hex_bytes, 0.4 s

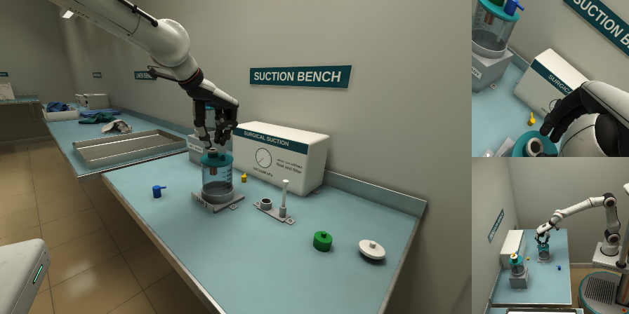R -67 189 650, 3 100 4, 66 -5 75, 27, tips 21 42 177, 34 90 178, 9 91 178, -14 59 92, -31 56 83. Base. Camera 393, 0 35 94, 100 -1 0

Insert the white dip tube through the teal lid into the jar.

3978E58207E17FD7FDCD08008008008008008008008008008017F980D8097F280E800800800
